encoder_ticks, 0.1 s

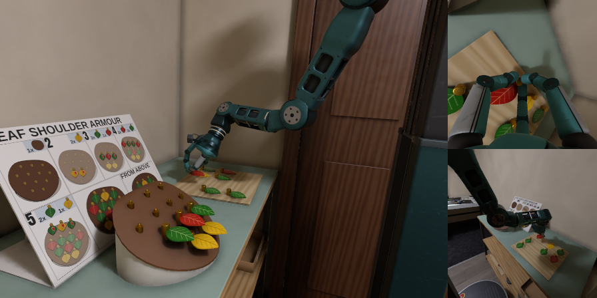R joints 15 17 76 37 -90 31, 579 -33 71, 63 4 -78, 44 -84 31, 8, tips 0 -16 152, 5 3 151, -13 7 152. Torso joints 755. Base. Camera 99 794 356, 38 -90 -22, -92 -40 5
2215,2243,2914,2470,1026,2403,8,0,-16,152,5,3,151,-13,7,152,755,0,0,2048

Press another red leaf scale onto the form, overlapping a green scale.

2160,2164,3074,2466,995,2488,0,0,-2,145,-10,-5,141,4,-4,141,755,0,0,2048
